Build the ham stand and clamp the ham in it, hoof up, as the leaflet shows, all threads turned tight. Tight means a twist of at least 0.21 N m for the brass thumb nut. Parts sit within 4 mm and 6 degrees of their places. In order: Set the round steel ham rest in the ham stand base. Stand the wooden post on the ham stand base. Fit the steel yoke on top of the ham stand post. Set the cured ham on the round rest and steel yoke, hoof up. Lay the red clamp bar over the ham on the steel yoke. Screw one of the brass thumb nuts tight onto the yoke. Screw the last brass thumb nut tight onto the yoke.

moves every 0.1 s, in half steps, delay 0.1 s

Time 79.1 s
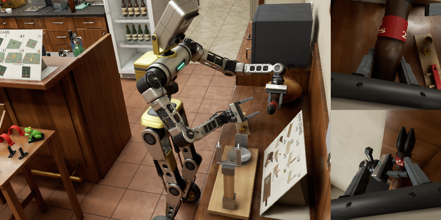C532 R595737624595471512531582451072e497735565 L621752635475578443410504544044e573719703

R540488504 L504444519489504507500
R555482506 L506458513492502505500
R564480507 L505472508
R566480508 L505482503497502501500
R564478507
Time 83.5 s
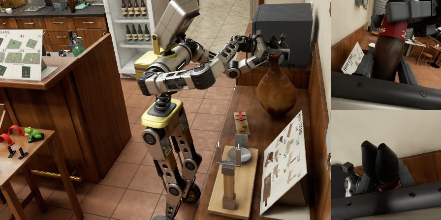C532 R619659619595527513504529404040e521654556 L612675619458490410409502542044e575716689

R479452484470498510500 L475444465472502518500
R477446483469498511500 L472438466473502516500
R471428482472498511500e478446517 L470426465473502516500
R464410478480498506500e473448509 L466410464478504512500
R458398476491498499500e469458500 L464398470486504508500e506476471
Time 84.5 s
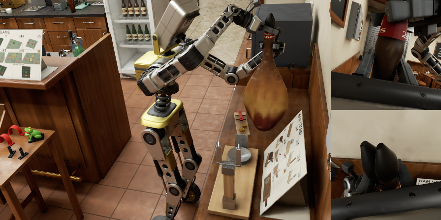C532 R608632605589545499499499400040e510633558 L598646600459459419411499546044e572715671

R435426450498508496500e454478476 L438430449499512502500
R431434448498508496500e452482475 L432438446501512503500
R431438445499508494500e449488468 L432444446501512503500
R429446444501508494500e447494464 L434452447499512502500
R427454443503508495500e445500460 L434458447499512502500
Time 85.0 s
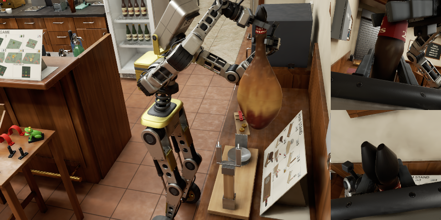C532 R595620590589545490490499401040e499629551 L584634585451460422416499554044e572707661

R427462443504508493500e443506459 L434468447497512501500
R427468443503506495500e441510458 L435472445497510501500
R426472444503504495500e441516458 L434478444497508501500
R426478444502504497500e442518461 L434482444499508502500
R430488446e442526461 L434492447e481492474
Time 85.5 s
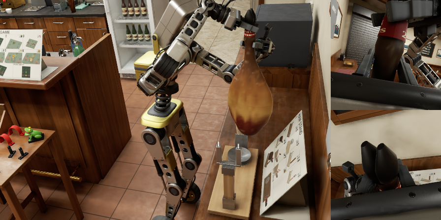C532 R579616572589543484482501402040e485632540 L568631569444461427420499561044e567703650

R433500453e443532462 L440504453498504503500e490498489
R449526468e451538465 L456528468e493514503
R467546484e461540468 L475550484
R484548499504498498500e473536476 L491552499
R489536507e480526483 L500540507
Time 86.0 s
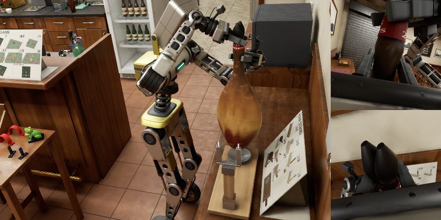C532 R567626559588543481480499402040e473641530 L556640556443461428422498562044e562707648

R489518510e486518489 L501522510497502501500
R489506510e490510494 L499510509
R487492509 L496496507
R487484509
hold
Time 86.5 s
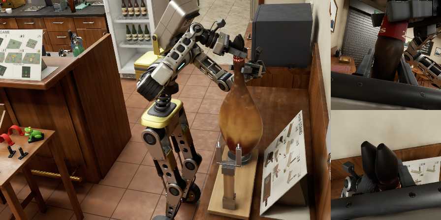C532 R567636559588543483480502402040e470646527 L556650557443461428422499562044e560713649

hold
R485480512 L494484510
R482484514 L490488512
R479490515 L484492514
R480494513 L485496512
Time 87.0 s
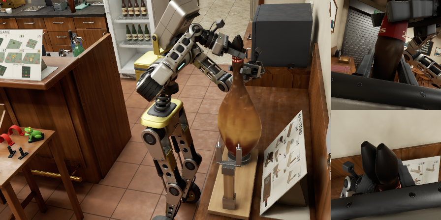C532 R566637560588544482480501402040e469646527 L555651557443461428422499563044e560714650

R485500509 L489502507
R491502506 L493504503
R495500504 L496502502
R497500505 L496500502
L494496501
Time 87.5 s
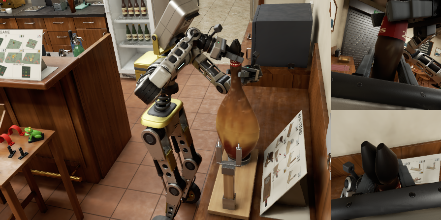C532 R564641560589543483480502402040e468649526 L554655558443461428422499562044e558718651

hold
R495492504
hold
L496492502500500500500
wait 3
L495498504500500500526
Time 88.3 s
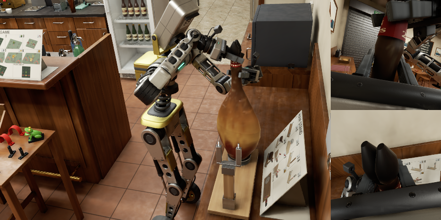C532 R564642560589542483480502402040e468649526 L554656558443460428422499562044e557718651

hold
hold
hold
hold
L505506508502502501500
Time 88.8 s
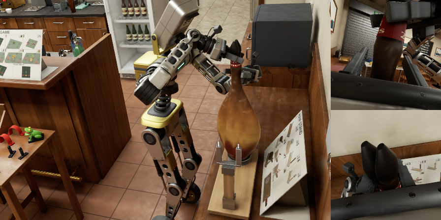C532 R564642561589542483481502402040e468649525 L553656558443460428422499562070e557718651

L513510517
L528520534
L541528552
L550532560
L549532561498500499500
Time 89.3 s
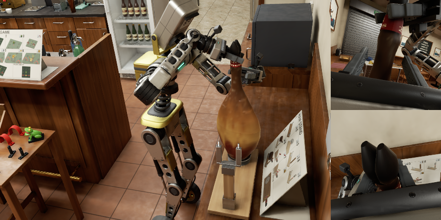C532 R564642561589542483481502402040e467649525 L560661566443460428422498563070e559721656

L539526548
L523516531
L509506515
hold
L499498502
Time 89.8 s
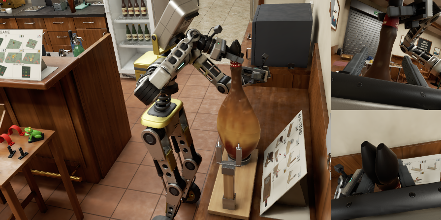C532 R564642561589542483481502402040e468649525 L568666575443460428422499563070e560725664

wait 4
L496496502
hold
hold
hold
R491492492503504499500
R488494481506510499500
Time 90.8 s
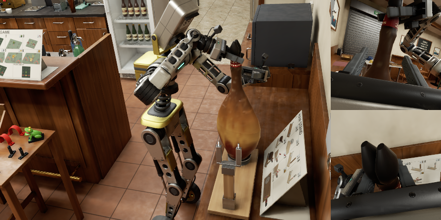C532 R564642561589542483481502402040e468649525 L568666575443460428422499563070e561725664

R485494474507512500500
R486496473507514500500
R485496464510518499500
R482498461510522499500
R482498458512522500500
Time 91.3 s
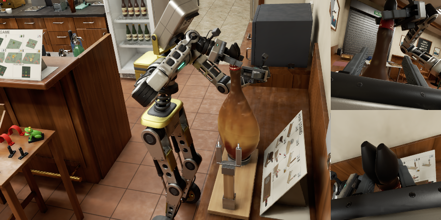C532 R562642553587542475469508405040e465651525 L568666575443460428422499563070e561725664

R483498459511524502500
R485498460511524502500
R483498463509524501500
R483498463509524501500
R483498463508524503500
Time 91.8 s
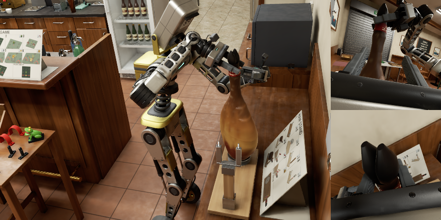C532 R558644541580546461449517415040e463652524 L568666575443460428422499563070e561725664

R485496464508526505500
R484494466507526504500e502486504
R482492468507524504500
R481492467507524504500
R481490467507522504500
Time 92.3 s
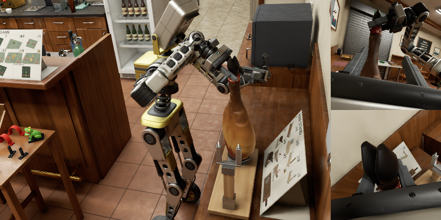C532 R556647531568553449431523432040e464651525 L568666575443460428422499563070e561725664

R480488468507522504500
R480490468506524506500
R480490468507526507500
R480492468507524507500
R479492470507522507500
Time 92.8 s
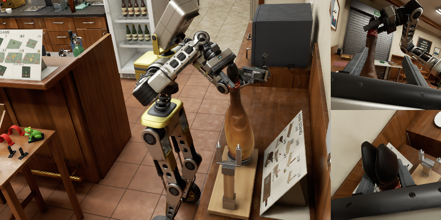C532 R553650522553561441417525451040e467650525 L568666575443460428422499563070e561725664

R478494467507524507500
R478494467507524507500
R479496466508522505500
R477500465510522506500
R477504462513522506500
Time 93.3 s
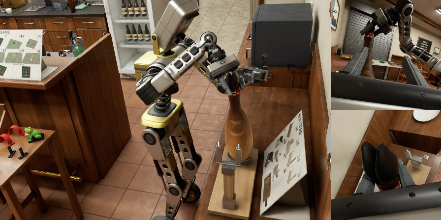C532 R549653513536570439407523472040e469650525 L568666575443460428422499563070e561725664

R477508462513520506500e498504499
R474514458514518504500e492506497
R475522454515516502500e489512495
R477528450517510499500e481518493
R478534448517502496500e472522492
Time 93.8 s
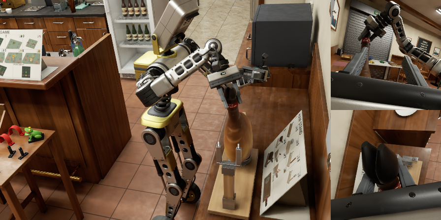C532 R544660501523580444403522492040e469652525 L568666575443460428422499563070e560725664

R478538448518500495500e472526492
R478542448518500495500e474526493
R481544451518498495500e478526493
R484550454518498495500e480526494
R485548460515500495500e483520497
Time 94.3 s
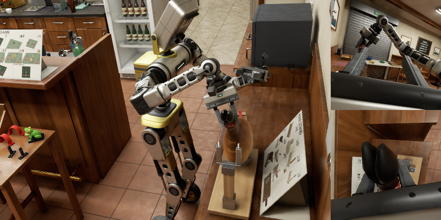C532 R539673486526587458404527497040e463659522 L568666575443460428422499563070e561725664

R487540468512500496500
R490528478508498498500
R493520489506498499500
R498510499
hold
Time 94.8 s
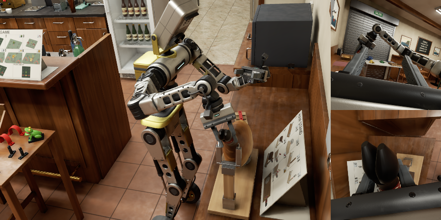C532 R536683477530590468405532501040e460663521 L568666575443460428422499563070e561725664

hold
R503502507
hold
R502508504502498501500
R501516498503498499500
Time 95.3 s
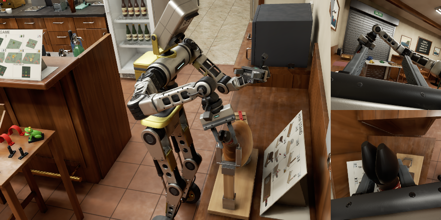C532 R536683477530590469405532501040e460663521 L568666575443460428422499563070e561725664

R500528493508496495500
R498536485510494492500
R496542481511494490500
R496546483511496490500
R500550488513498494500
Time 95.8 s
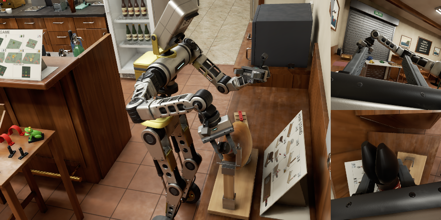C532 R535692471537590477408538500040e458666521 L567666575443460428422499563070e561725664

R503548492514500497500
R503538495510500499500
R503530499508500498500
R506526506506498499500
R508522510504498500500
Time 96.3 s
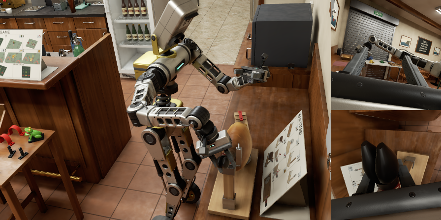C532 R534701467541590485409542504040e458670520 L567666575443460428422499563070e561725663

hold
hold
hold
R502496501500500500500
hold
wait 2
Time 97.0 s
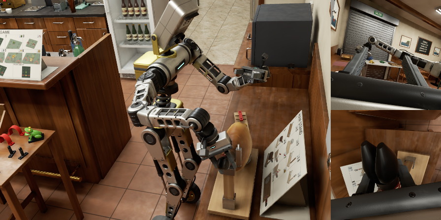C532 R534702467541590486409542503040e458670520 L568666576443460428422499563070e561725664

hold
R499496502
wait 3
R500498500500500500526
hold
hold
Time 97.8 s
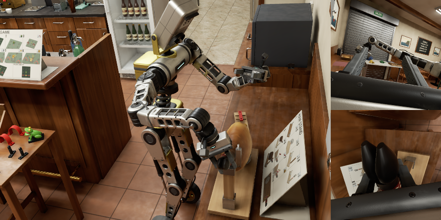C532 R534701466541590485409542503054e458670520 L568666576443460428422499563070e561725664

hold
R499504502
R499504506502500501500
R497500512
R488478511502500501500
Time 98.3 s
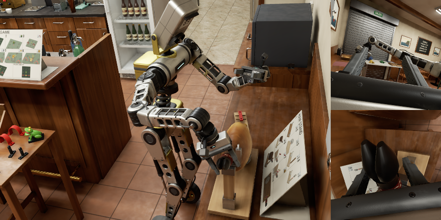C532 R534702467541590486409542504066e458670520 L568666576443460428422499563070e561725664

R477452507
R472440504
R472440504498500499500
R479454503
R487472501
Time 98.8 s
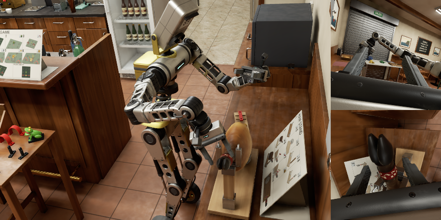C532 R528690469541590486409542504066e455668521 L568666576443460428422499563070e561725664

R496488500
R498496499
hold
R500500500
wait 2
R502500501
hold
R502500501
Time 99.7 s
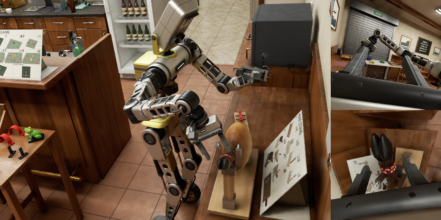C532 R527686469541590486409542504066e455667521 L568666576443460428422499563070e561725664

hold
hold
R496492502 L506504509
R488482504 L512502519
R471474512 L505478527
R453476522 L492450528500504500500
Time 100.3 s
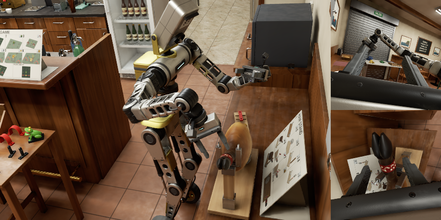C532 R525684470541590486409542504066e455666521 L569666578443460428422499563070e561725665

R435494532500502500500 L474424519501506498500
R425514540500504500500 L460406511
R428522540 L455400505500504500500
R439520533500502500500 L456400506499506502500
R460514522502502501500 L461410506500506500500
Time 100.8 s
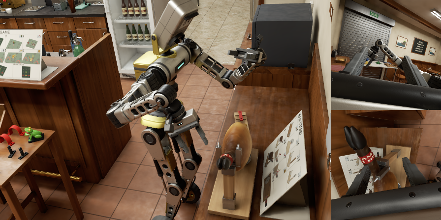C532 R507684479541590484410542505066e437672524 L560643582440461431425499566070e567718664

R477508514 L466422505500504500500
R489504507 L477444502
R496502502 L486466500
R500500500500500500500 L494484501
L499496502498502499500
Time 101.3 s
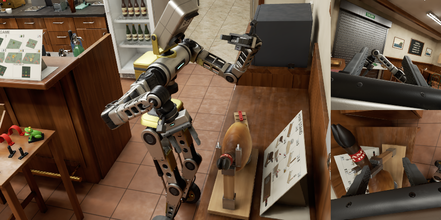C532 R502686481541590484409542506066e431675527 L554627583438461432427499568070e571707660

hold
L500500500500500500500
hold
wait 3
L503502499
L504504498
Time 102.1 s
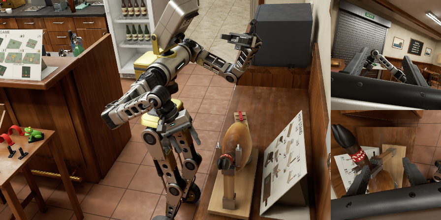C532 R503686481541590484409542506066e431675527 L553627583438460433427499568070e571707659

hold
hold
hold
B498500504
B491500518
R502500501 B482500535
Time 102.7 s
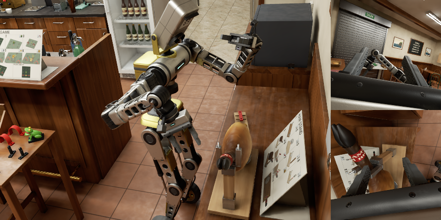C532 R503686481541590484409542506066e431675526 L554627583438460432427499568070e571707660

L499498506 B475499548
B474499550
R500500500 B479499541
B488500524
R501502498
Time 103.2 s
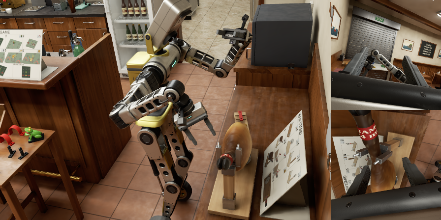C532 R518686493543590491410542492066e440675526 L552627601449460424417500556070e558707679

R499502497 L503502495
hold
hold
hold
L499498502
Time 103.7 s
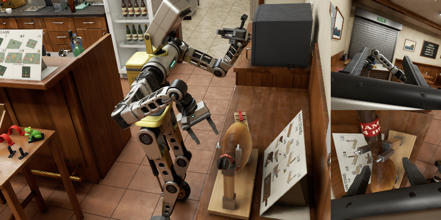C532 R520686493543590491410542491066e441675526 L553627602450461423416499555070e556707680

hold
L500500500
hold
hold
R508494498497500498474 L500500500
R520488494492500495500
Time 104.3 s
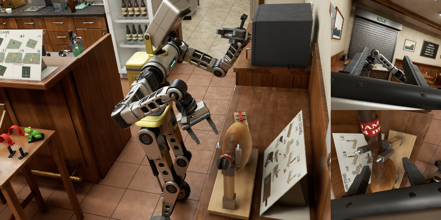C532 R520686493543590491410542491066e441675526 L553627602450460423416499555070e556707680

R538478488482500491500
R553468484475502487500
R564460481470502484500
R570454478468502483500
R573452477467502482500
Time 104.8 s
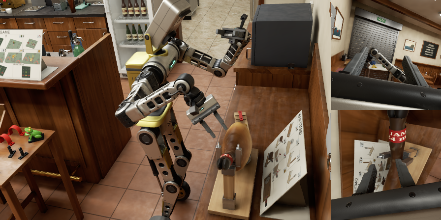C532 R533678490552581473415549482040e446673525 L553627602450460423416499555070e556707680

R572452479465500480500
R573452482465500480500
R573450485465500480500
R572452491466498479500
R570452497466496479500
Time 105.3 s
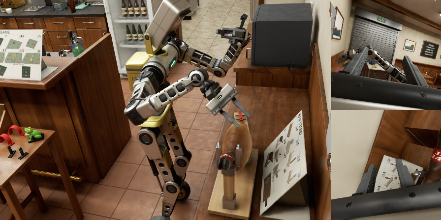C532 R553665485565558451425556465040e455670524 L553627602450460423416499555070e556707680

R570452506468494480500
R570454516468492480500e528490501
R571456523468490480500
R568456531468488480500
R567460540471486479500
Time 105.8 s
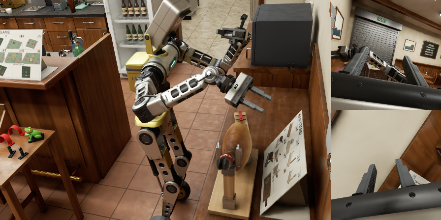C532 R572652489578528443439555443040e463668524 L553627602450460423416499555070e556707680

R566460546471484479500
R564462552469482481500
R562464560471482482500
R558466565474480481500
R558472569473478483500
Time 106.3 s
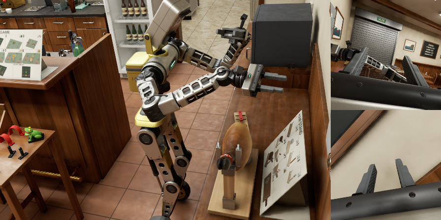C532 R589642503588498453460546421040e472669525 L553627602450460423416499555070e556707680

R554478572472476485500
R551482577472476485500
R546488581474476486500
R543494586475474487500
R538502590474472489500
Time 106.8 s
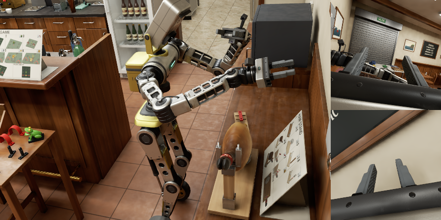C532 R603637525594476478485528405040e482673527 L553627602450460423416499555070e556707680

R536508593474472489500
R531514597476472490500
R526522601476472492500
R522528604475470494500
R519532606475470494500
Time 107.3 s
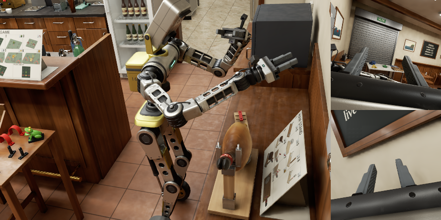C532 R611641551593465510513506401040e492682531 L553627602450460423416499555070e556707680

R515540604474470496500
R512546605475470498500
R508552604476470501500
R505558602476470501500
R502566598475470503500
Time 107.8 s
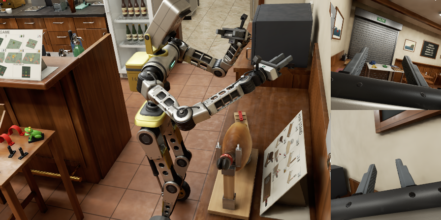C532 R614653580585470543540483410040e500691537 L553627602450460423416499555070e556707680

R499572596475470506500
R494578593476472508500
R490582588476474508500
R487586581476474511500
R483590577475474513500
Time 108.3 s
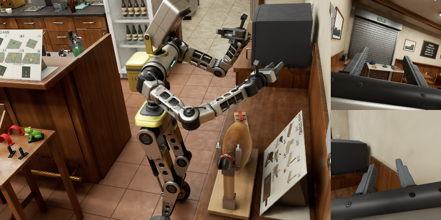C532 R612674605571487569563467429040e506695542 L553627602450460423416499555070e556707680

R480590573475476513500
R477594571476478516500
R473598566477478518500
R471598562476478520500e519484514
R468600555475480522500e521482516
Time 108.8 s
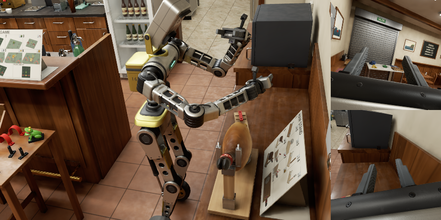C532 R605700624554514583581465453040e510695546 L553627602450460423416499555070e556707680

R464600553476482523500e520486517
R460602546475484525500e522486518
R458600540474484526500e522486521
R457598535476486527500e525488525
R455598531477488528500e527490529
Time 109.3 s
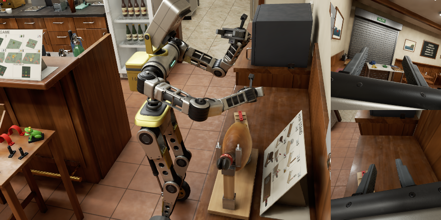C532 R595727637533543584594476475040e516691551 L553627602450460423416499555070e556707680

R454598528476488527500
R455598531476488527500
R462600535480488525500
R471600539483490520500
R480594539487494513500
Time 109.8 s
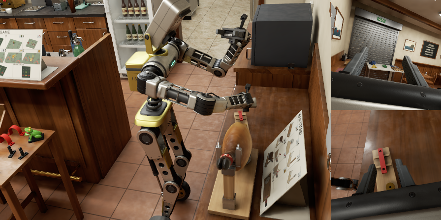C532 R583754645511565575599496489040e523692561 L553627602450460423416499555070e556707680

R490580539493498507500
R496556528
R500534519
R502514508498500499500
R501504503
